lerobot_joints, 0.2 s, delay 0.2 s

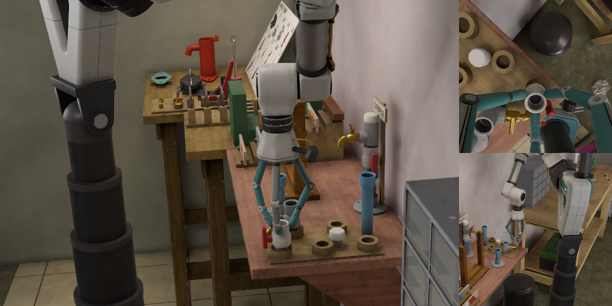R joints -36 113 -17 126 -112 36 70, 216 -398 875, 0 0 -100, -95 30 0, 30, tips 0 -21 199, 19 11 199, -19 11 199. Torso joints 477. Base. Camera -636 -1492 1550, 52 78 -35, 82 -57 -5
{"j1.pos": -35.7, "j2.pos": 113.0, "j3.pos": -17.5, "j4.pos": 126.5, "j5.pos": -112.0, "j6.pos": 35.9, "j7.pos": 69.7, "grip.pos": 17, "thumb_x.pos": 0.0, "thumb_y.pos": -21.2, "thumb_z.pos": 199.2, "index_x.pos": 18.7, "index_y.pos": 10.9, "index_z.pos": 199.2, "middle_x.pos": -19.2, "middle_y.pos": 10.8, "middle_z.pos": 199.4, "t1.pos": 477.3, "forward.pos": 0.0, "left.pos": 0.0, "turn_left.pos": 0.0}

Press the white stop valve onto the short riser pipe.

{"j1.pos": -36.0, "j2.pos": 112.4, "j3.pos": -17.0, "j4.pos": 126.4, "j5.pos": -112.4, "j6.pos": 36.4, "j7.pos": 69.8, "grip.pos": 15, "thumb_x.pos": 0.0, "thumb_y.pos": 17.6, "thumb_z.pos": 181.7, "index_x.pos": -28.9, "index_y.pos": -16.5, "index_z.pos": 172.7, "middle_x.pos": 28.7, "middle_y.pos": -16.4, "middle_z.pos": 172.8, "t1.pos": 477.3, "forward.pos": -0.1, "left.pos": 0.0, "turn_left.pos": 0.0}
